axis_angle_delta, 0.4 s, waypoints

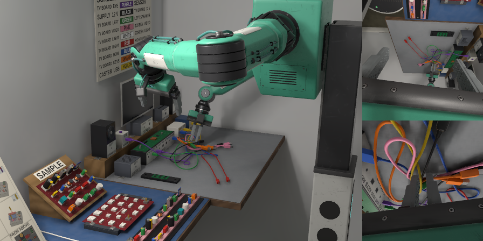R 521 -401 47, 13 40 -91, -92 -29 -26, 13. L 377 307 389, 3 -51 -86, 99 -11 9, 110. Base. Camera -227 1705 803, 34 -89 -29, -93 -36 1

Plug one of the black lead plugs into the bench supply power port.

right position: 0.1 0.4 -0.8; rotation: -0.99 0.10 -0.02 0.2
left position: 0.0 0.0 0.0
base: 0.0 0.0 0.0
